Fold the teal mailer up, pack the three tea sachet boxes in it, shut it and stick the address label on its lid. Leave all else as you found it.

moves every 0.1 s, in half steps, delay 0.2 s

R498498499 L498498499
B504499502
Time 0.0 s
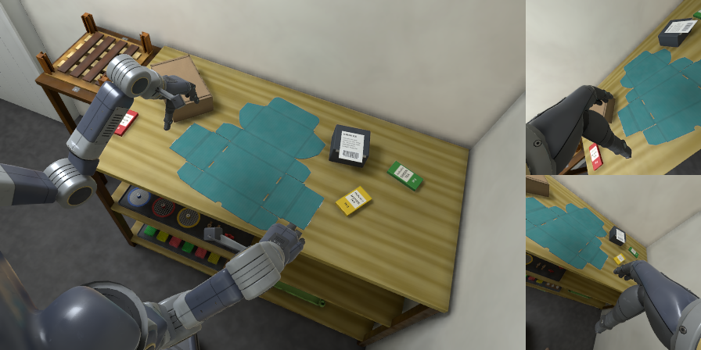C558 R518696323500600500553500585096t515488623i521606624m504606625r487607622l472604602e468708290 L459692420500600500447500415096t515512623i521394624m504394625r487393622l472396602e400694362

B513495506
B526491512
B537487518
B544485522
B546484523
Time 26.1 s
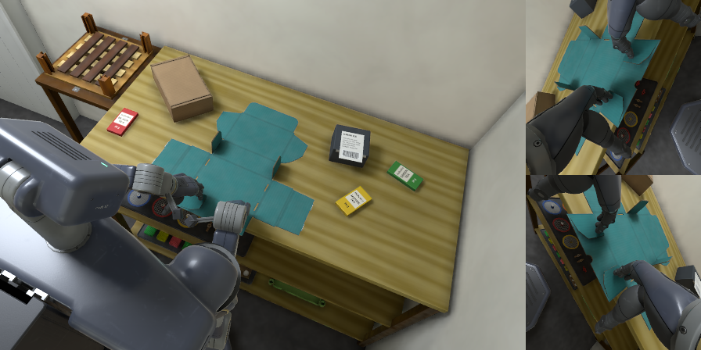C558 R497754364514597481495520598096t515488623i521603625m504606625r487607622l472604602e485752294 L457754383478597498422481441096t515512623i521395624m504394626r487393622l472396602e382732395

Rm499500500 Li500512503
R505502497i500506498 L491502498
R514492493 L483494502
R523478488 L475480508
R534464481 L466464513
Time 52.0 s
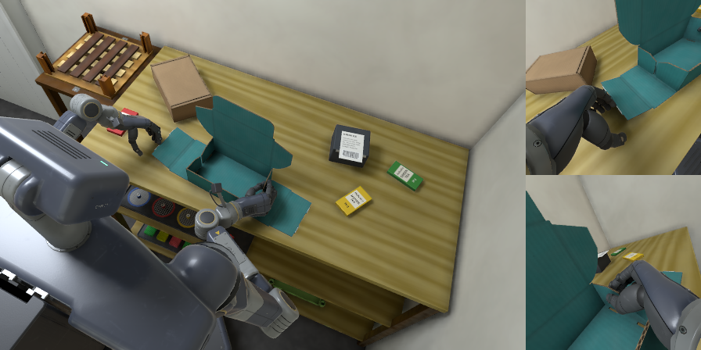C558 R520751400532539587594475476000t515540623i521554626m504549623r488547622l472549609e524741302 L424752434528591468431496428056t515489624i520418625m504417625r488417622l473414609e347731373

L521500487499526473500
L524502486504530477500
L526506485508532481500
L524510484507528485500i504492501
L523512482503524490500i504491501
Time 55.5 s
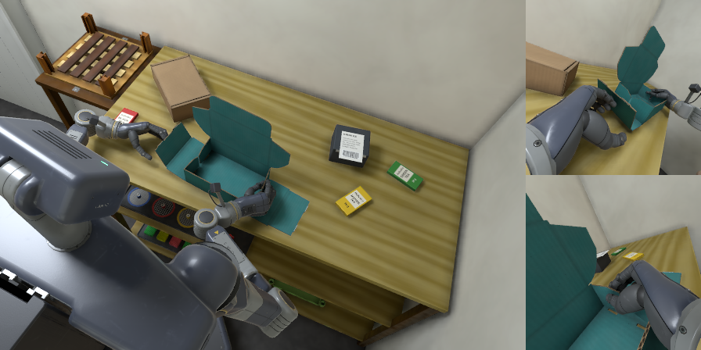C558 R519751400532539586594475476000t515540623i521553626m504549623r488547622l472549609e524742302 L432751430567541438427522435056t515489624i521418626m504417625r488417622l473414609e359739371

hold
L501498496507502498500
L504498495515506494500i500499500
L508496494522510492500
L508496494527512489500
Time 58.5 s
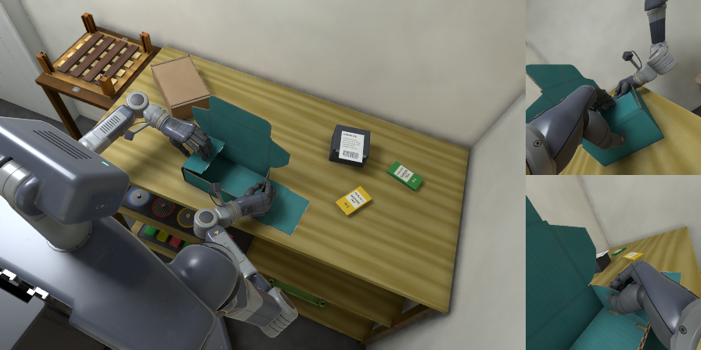C558 R519751400532539587594476476000t515540623i521553626m504549623r488547622l472549609e524742302 L465743419552580470431560539058t515490624i521417625m504417625r488417622l473414609e372732392

hold
L500502497502500501500i500504500m500504500r500504500l500504500
L504506495504500508500i500505500m500505500r500505500l500505500
L508510494508500515500i500505500r500505500l500505500
L507512495510500519500i500505500m500499500r500505500l500505500
L504514495510500519500t500499500i500505500m500498500r500505500l500505500
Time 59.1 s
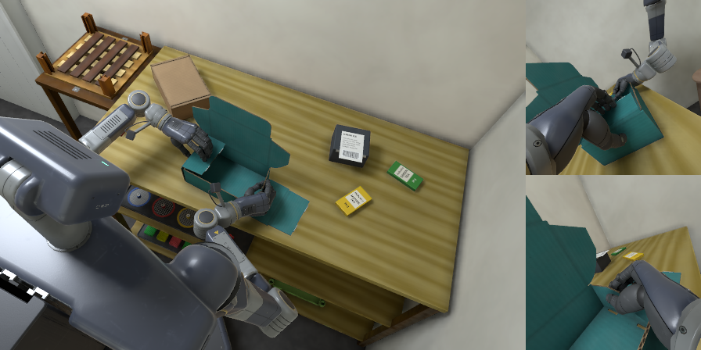C558 R519751400532539587594476476000t515540623i521553626m504549623r488547622l472549609e524742302 L466744418548584473427555541055t515490624i521421626m504420625r488421622l473419609e372731393

R501500498497502500500 L503516497510500516500t500491500m500502500
R502500501496502502500 L501516498510500516500
R502498501496502502500 L501514498510500519500t500491500m500505500r500502500l500502500
R500498500494502501500 L503514497510500519500i500505499m500504499r500504500l500503500
L500514497510500519500i500507499m500504500r500504500l500504500e499482517
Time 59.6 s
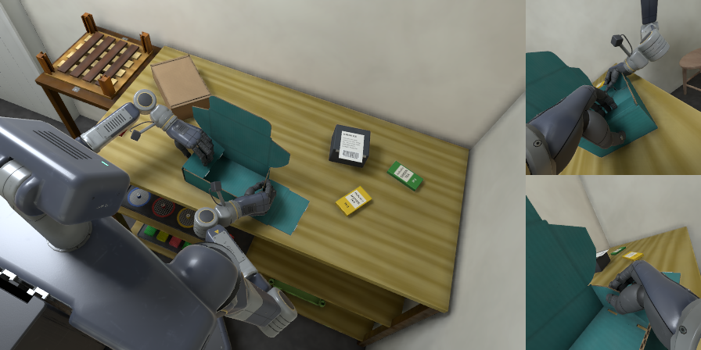C558 R520751401532540586594476476000t515540623i521552626m504549623r488547622l472549609e523742302 L466748418532593481419537546046t515484624i521424626m504422625r488426622l472425609e372727397

Rt502529486i497471484m501489493 L500514497512500517500t500496499i500507499m500504500l500504500e499480517
Rt503533483i497469482m501488492 L500514497510500516500t500495499m500503500l500503500
L500514497510500516500t500495499i500504500m500503500r500501500l500503500
R500500500500500500500t502529485i497471484m500489492 L498512499507500511500t500495500m500503500l500503500
Rt502533482i496470482m500488491 L497510500502500504500t500494500i500504500m500503500r500501500
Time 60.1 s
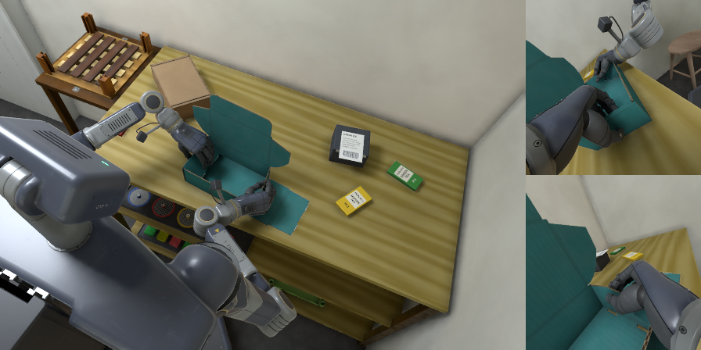C558 R520751401532542585594476476000t516539623i521552626m505549623r488547622l472549609e523742302 L466752419516598491415519548035t515479624i521431625m504428625r488430622l472430609e372723401

L496508502t501493499i500505499m500503499r500502500l500502500
L494506501502500501500t501492499i500506499m500504500l500503500
Rm501488492 L494504501t501491499i500507499m500504500l500503500
Lt500491499i500508499r500502499
L494502501500500503500t501490498i499510498m500505499l500503500
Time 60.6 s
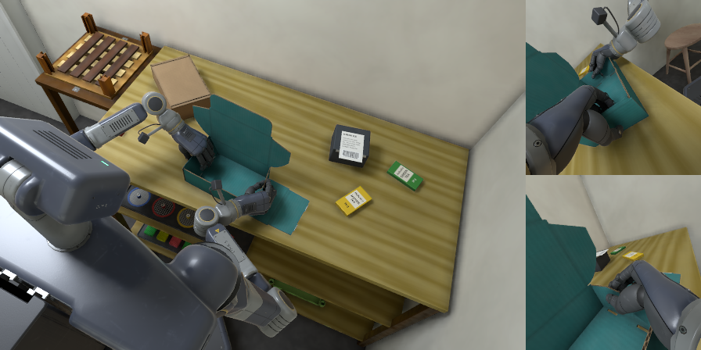C558 R520750401532542585594476477000t515539623i522552626m504549622r488547622l472549609e523742302 L465754419514599492414516549025t515473624i521433625m504432625r488432622l472434609e372723401

L493502502t501488497i499511497m500506498l500503500
Lt501487497i499512497m500506498l500503500
R500500497 L496502502i500513496m500506498
L496502502502500501500t501486496m500507498
Lt502485496i500514496m500507498l501502500
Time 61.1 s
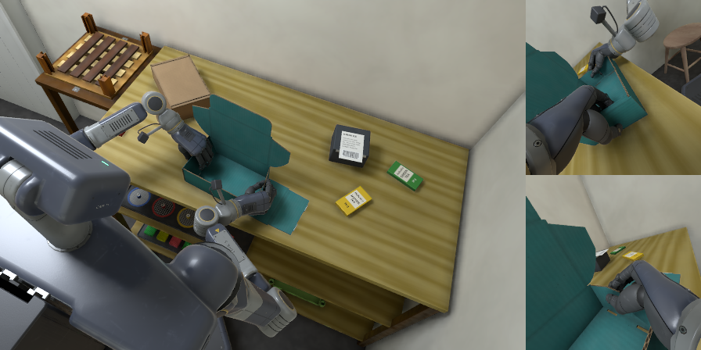C558 R520751401532542585594476476000t516539623i522552626m505549622r488547622l472549609e523742302 L464754419513599492414515549020t515470623i521435625m504435625r488434621l472438609e372722401

L498502499503500505500t502484495i499515496m500507498r500501500
L500502500505498509500
L501502498507500511500t502482494i499515495m500508497l500502499
L501502498507500511500
L503500497507500511500t502481494i499515495m500507498r500501500l500501500
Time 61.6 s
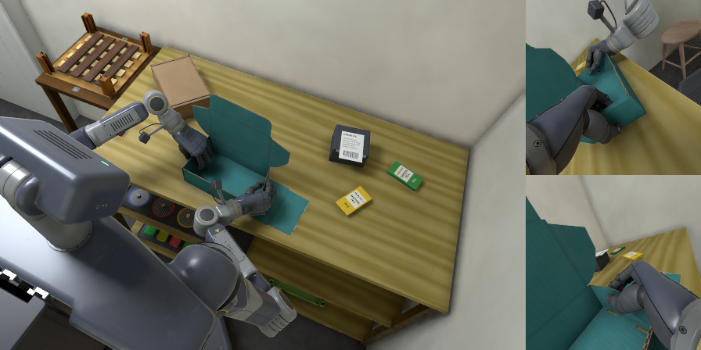C558 R520751401532542585594476476000t516539623i522552626m505549623r488547622l472549609e523742302 L463755420506600496413508549015t515468623i521438625m504437625r488435621l473440609e373721403

L503502497507500511500t502480493i499516495m501507498
L503502497507500511500t502478492m501508497r500502500
L503502497508500512500t503476491i500516494l500501500
L503502497507500514500t503475490i500516493m500508497r500502500
L503502497505500512500t503474489i499516493r500502500l500501500e511480515
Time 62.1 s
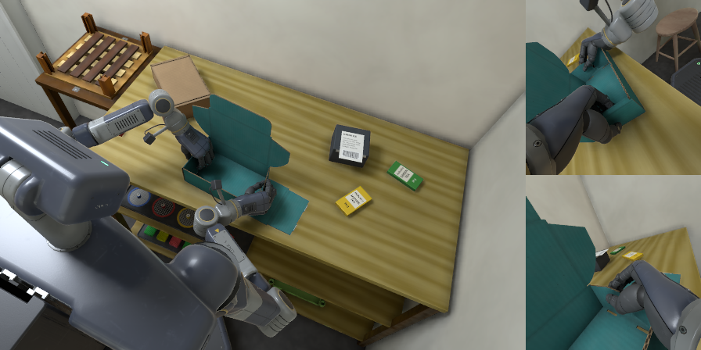C558 R520751401532542585594476476000t516539623i522552626m505549623r488547622l472549609e523742302 L463755420496600502413495549012t515467623i521441625m505440624r488436621l473441609e375717406

Rt503533482m500487491 L504502495507500511500t503473489i499517493m500508497r500502500l500501500
L504502495507500511500
Lt504471488r500502500l500501500
L503502497t504470487i498517493r500502499l500501500
Lt504469486i498517493m500507497r500503499
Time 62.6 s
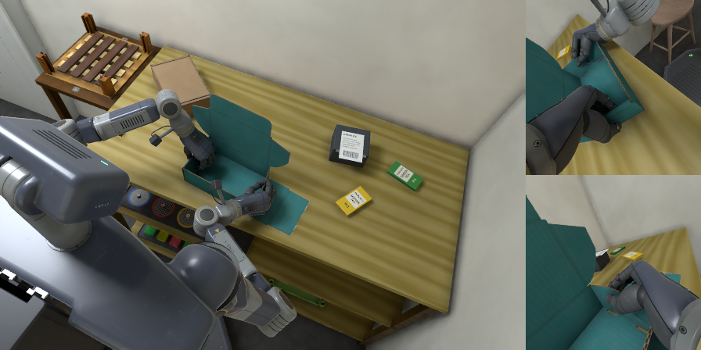C558 R520751401532542585594476476000t516539623i522552626m504549622r488547622l472549609e523742302 L464755420486599507414484548009t515467623i522443624m504442624r488439621l473442609e378713409

hold
Lt505468485i500518492m501508496l500502500
L503502497498500499500t505467484i500519492r500501500
L501502498491500498500t504470487i500517493
L501504498484500497500t503473488i498515493m500507497
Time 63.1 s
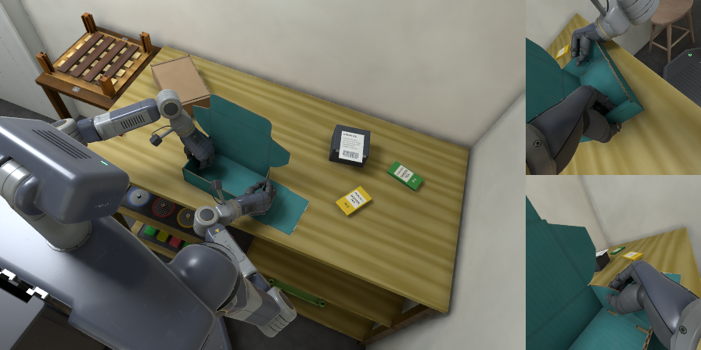C558 R520751401532542585594476476000t516539623i522552626m504549622r488547622l472549609e523742302 L463755420486599507414485548008t515466623i522443624m505442624r488442620l473444609e378713409

L500504497480502496500t501475490i494514494m499505498
L500506497477502496500t501477490i497513494
L500506500475500495500t502478491
L500508500475500495500t502479492i499513495
L501508498475500495500t502480492
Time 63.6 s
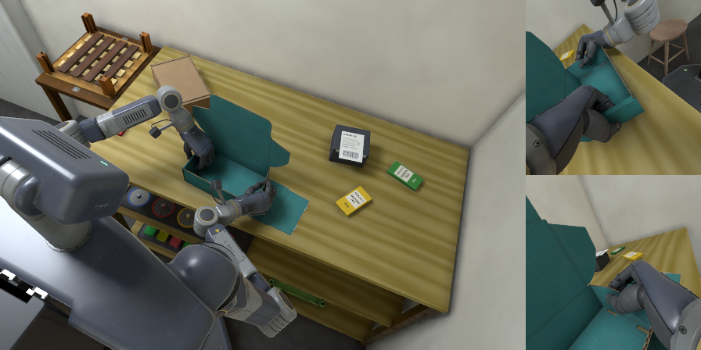C558 R520751401532542585594476476000t516539623i522552626m504549622r488547622l472549609e523742302 L463755420489599489414496550007t515465623i521443625m504443623r488442620l473444609e380715408

L501510498474500497500t502480493
L501510498474500497500
L500512497477500496500t502481493i499512495m501504499
L500514497478500498500r500500501
L501516496484500500500
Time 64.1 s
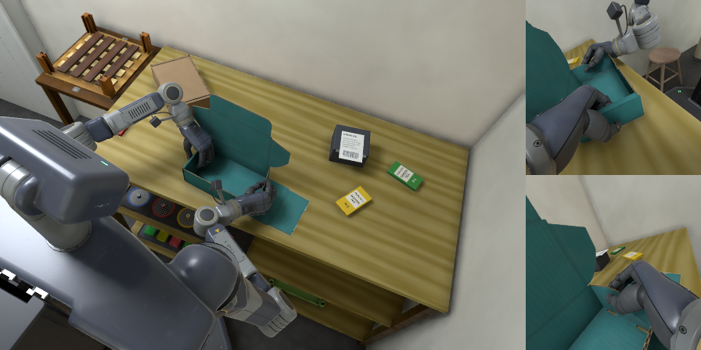C558 R520751401532542585594476477000t516539623i522552626m504549622r488547622l472549609e523742302 L463755420493594468414510550007t515465623i521443625m504443623r488442620l473444609e384716408

L502520494490500502500
L502524494492500504500
L505526494492500504500t502480493i500510496m500503499r500501500
L505530494492500504500
L504532493
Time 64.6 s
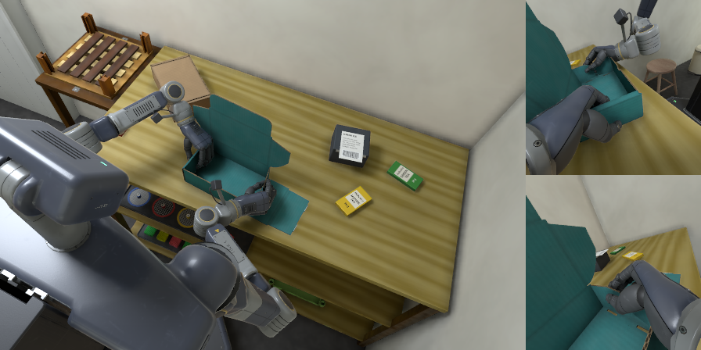C558 R520750401532542585594476477000t516539623i522552626m504549622r488547622l472549609e523742302 L463756420492591460414514549005t517465623i520445624m505444623r488442621l473444609e388715409

L504530493492498506500r500501500l500499500
L504530493
Lr500501500
Lr500501500l501500500
L502528491488498505500r500501500
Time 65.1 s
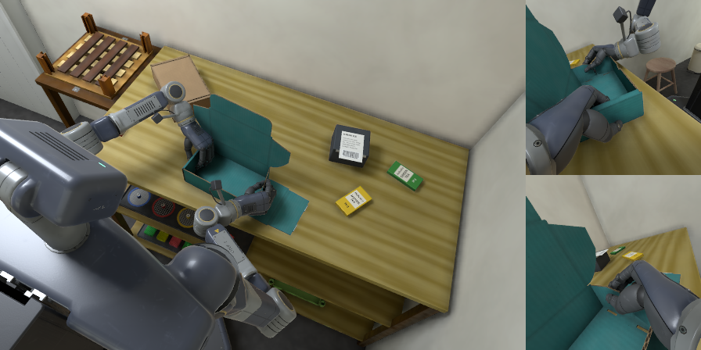C558 R519751401532542585594476477000t516539623i522552626m504549622r488547622l472549609e523742302 L463757420492592461414513550004t518465623i520446624m505445623r488444621l472444609e388715409

Lr500501500
Lr500501500
L504530493r500501500
L504532493486498507500r500501500
L505534491485498508500r500501500
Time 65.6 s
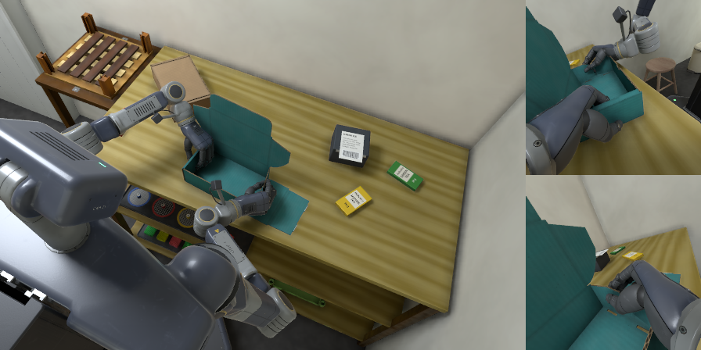C558 R520750401532542585594476477000t516539623i522552626m504549622r488547622l472549609e523742302 L463757420492592461415514550004t518465623i520446624m505445623r488445621l473444609e388715409

L505536491r500501500
L504536493485498508500r500501500
hold
Lt499480492
L502536491485496508500
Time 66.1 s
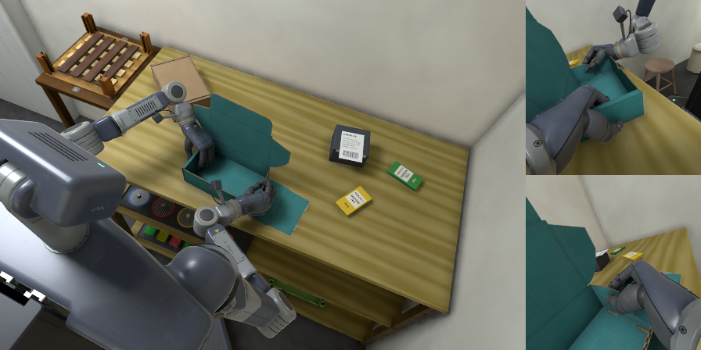C558 R519750401532542585594476476000t516539623i522552626m504549622r488547622l472549609e523742302 L463757420492592461415514551005t519465623i520446624m505446623r488446620l473444609e389715409

hold
hold
R503502503500500500500
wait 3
R503502503500500500500
hold
hold
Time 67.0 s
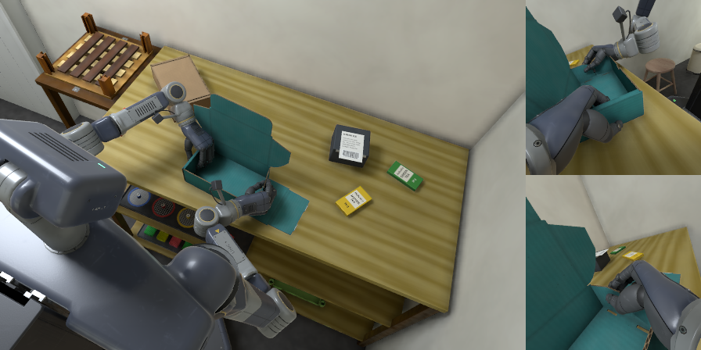C558 R520751401531542585594476477000t516539623i522552626m504549622r488547622l472549609e523742302 L463757420492592461415514550004t519465623i520446624m505446623r488446620l473444609e389715409

R502502501t504533482
Rt503530485i496473484m501489492 Lt499479492
Rt501514495i498487495m500495497 L501530493488498508500t502467484i499515493m500504498r500502499l500501500
Rt500499500i500501500m501500500 L501524493491498505500t502463480i499517491m500505497r500503499
Rt500498500i500502500m501502500r500502500l500502500 L501514493497500503500t503461479i500520491m500508497l500502499
Rt500497500i500502500m500503500r500504500l500504500 L501504493504500501500
R500500497t499497500i500503500m500504500r500505500l499505500 L499500489513500497500
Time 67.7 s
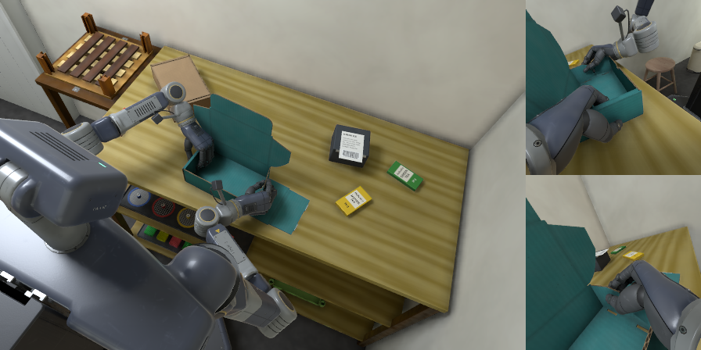C558 R520751401531542585594477477000t516537623i522555626m505551623r488548622l472549609e523742302 L463758421492593463415513551003t519463622i523445624m504446623r488447620l472445609e388716409

R497496495t499490500i500512499m500510501r500513500l500514500 L499498489522498495500i498522489r501504498
R497486495500502497500t499483501i500518500m500516502r500522500l500519500 L499498489529498493500t502464480m501509495r501505498
R498472496t500476501i499521500m500525502r500525500l500523501 L499498489532500493500
R499462494t500483500i499517499m500520501r500517500l500520500 L499498492531500494500e469504490
R501456493t500491500i499510499m500513500r500512499l501512499 L498498493528500495500
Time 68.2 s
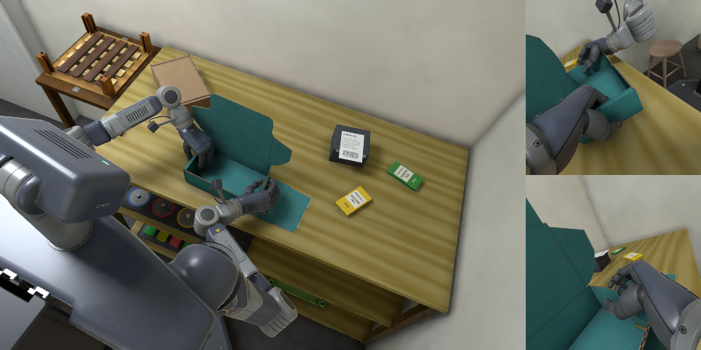C558 R520748401532542585594476477035t515521624i522572626m504569625r487570622l472570610e523742302 L463757420497599485416505553003t519462622i520444625m504445624r488446621l472446608e380719406

R502452494l501508499 L498500496519500495500
R502452494r500504500 L500502497510498498500
R501458496m500501500l500502500 L501502498506498499500
R501468496 L500502500503500500500
R509480495493496502500 L502502501t501465480m500510494
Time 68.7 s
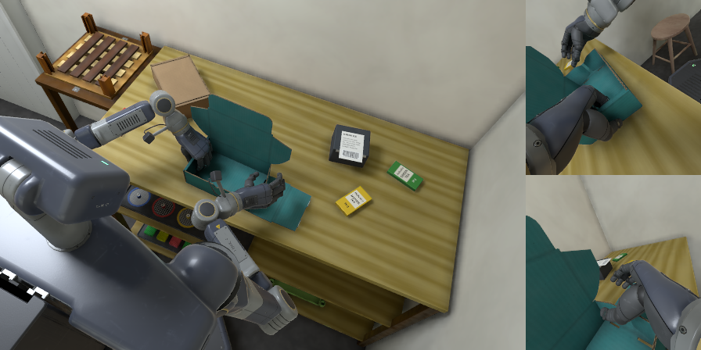C558 R520735399532542585594476477055t515512624i521582625m504582625r487583622l473585609e524741304 L463757419500600499415500553003t519462622i520444625m505445624r488446621l472446608e376720404

R524488496482490503500 L503500503
R542490496468482507500e542474483 L507500504
R554490495455474510500e557462482 L512500507
R559488495450470510500e560454485 L512500510
R561486496447468511500e559446495 L512500510503502500500
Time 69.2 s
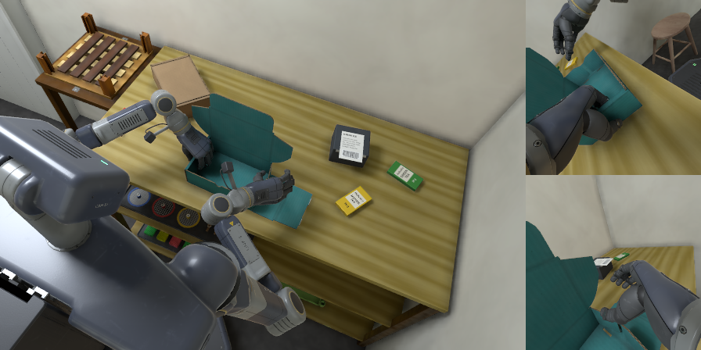C558 R528732398519562576597477495056t515512624i521582625m504582625r487583622l473585609e532736301 L465757421500600499416500554002t519462622i520444625m504445624r488447621l472446608e378719405

R559486497447468511500e563438506 L511502509
R557488498447468511500e562430513 L511502509
R557490498447468511500e556426520 L509500510
R557490500447468511500e549424525 L511500512
R555490499449468512500e542422535 L509500510
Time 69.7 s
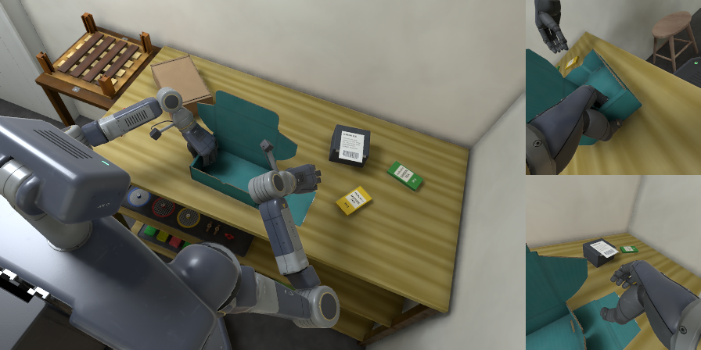C558 R544730397494592538595494531056t515512624i521582625m504582625r487583622l473585609e548718302 L468757424500600499416500555002t519462622i520444625m504445624r488447621l472446608e381717407

R555490499450468510500 L511500509
R548494493455466507500 L511500509501502498500
R537500481461462504500 L511500509
R520512460474454497500 L511500509
R503522440489446491500 L511500509i499523488m501510494r500503499
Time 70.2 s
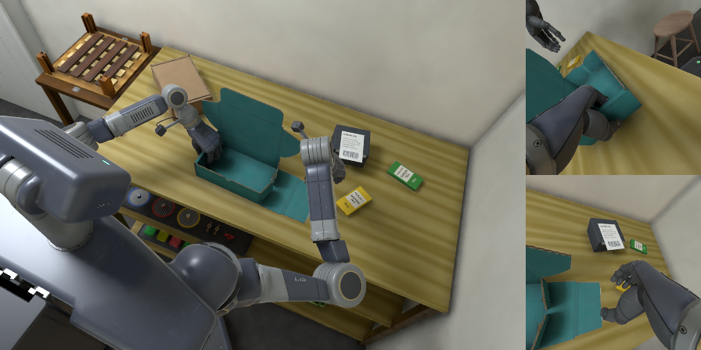C558 R558728393481598490580521557056t515512624i521582625m504582625r487583622l473585609e556701310 L471757427500600499417501556002t519462622i520444625m504445624r488447621l472446608e385715409

R492526428499440489500e495524412 L511500509
R490528427501440490500e487526406 L511500509
R494538435501448493500e478532417 L511500509502502501500t500465480i497522489
R498554449501460493500e473538433 L509500510
R500560469499476494500e475534455 L508500509
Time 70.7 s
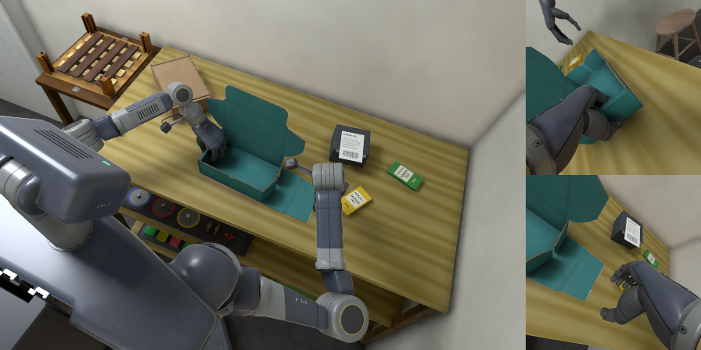C558 R558736375498598481543518589056t515512624i521582625m504582625r487583622l473585609e554707288 L475757430500600499417500556003t520462623i523445625m505445624r488447621l472446608e390713410

R503554484 L505500507
R502534494500498500500 L502500504
R498514499
hold
R498498499
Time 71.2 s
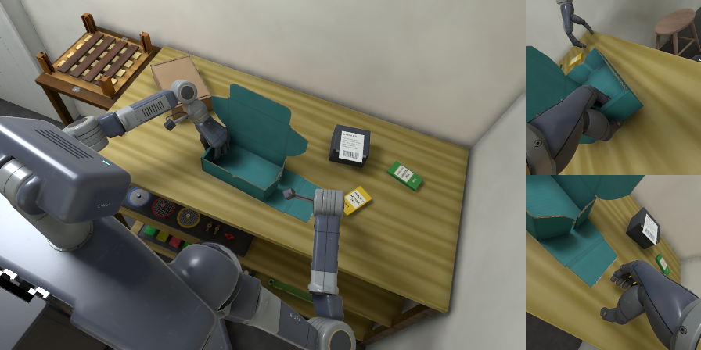C558 R559748371502598481533518593056t515512624i521582625m504582625r487583622l473585609e549713281 L476757431499600499417500557003t520463623i523445625m505445624r488446621l472446608e392712411

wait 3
R497496500 L496500499
hold
L497502500i497521489m499511493r501505498
hold
L497500500
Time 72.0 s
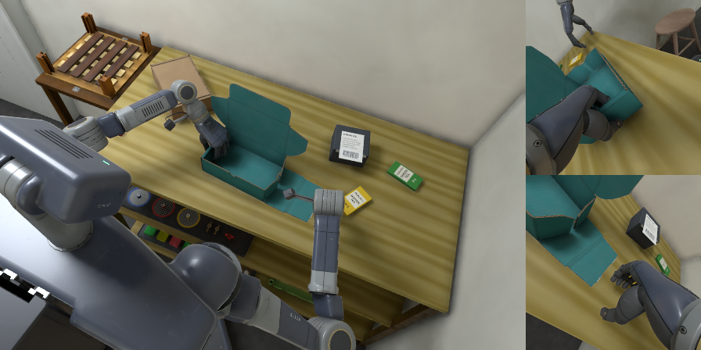C558 R559748371502598481533518593056t515512624i521582625m504582625r487583622l473585609e549713281 L476757431499600499417500556003t520462623i523445625m505445624r488447621l472446608e392712411

R496500505502502501500
R485500518506506505500 Lt501465481i499523489m502510495
R472502537511510509500
R458504556515514513500
R448504569519518518500 L498500499501500498500
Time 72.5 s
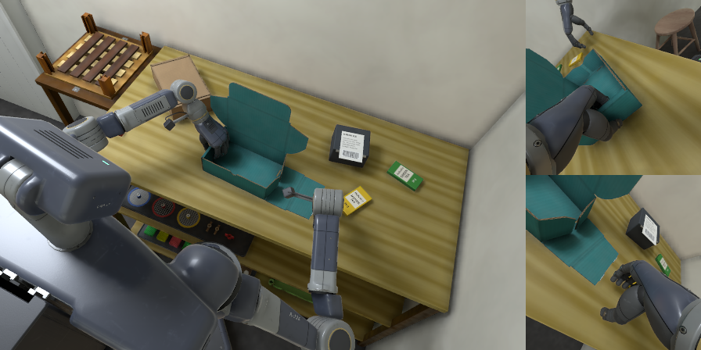C558 R557748374499599484535516592056t515512624i521582625m504582625r487583622l473585609e548715284 L476757432499600499418500557002t519462623i521444625m504446623r488447621l472446608e392712411

R444504573520520519500e489528545
R446504572522520518500e487526544
R445506569520518517500e484528541
R445506560517516514500e482526540
R446504546511510509500e486516538
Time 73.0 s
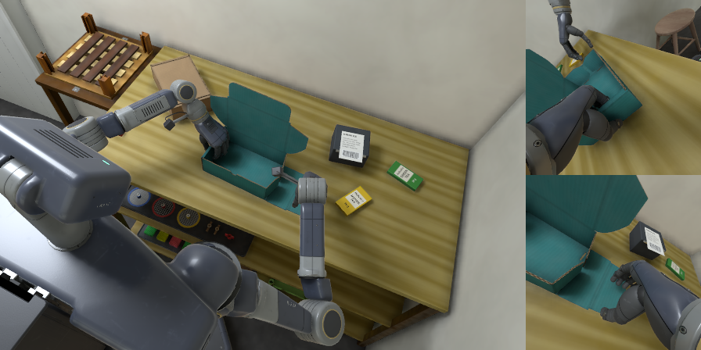C558 R543749394482598503549507587056t515512624i521582625m504582625r487583622l473585609e545723296 L476757432500600499418500557003t519463623i521444625m504446624r488447621l472446608e392712411

R446502533
R447500529
R452500523
R466500516
R481500507
